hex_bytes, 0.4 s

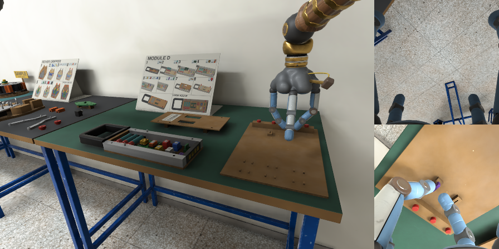R 317 259 636, 2 100 -2, -89 3 45, 14, tips 0 -17 179, 146 0 158, 0 17 179, -146 0 157. L -1095 89 809, 0 100 0, 91 0 -42, 195, tips 0 110 179, 110 0 179, 0 -110 179, -110 0 179. Base. Camera 306, -2 35 93, 100 6 0

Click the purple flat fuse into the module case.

7F37F2802800800800ED2800800800800800800800800800800800800800800800800800800000800800800800800800800800800800800800800800800
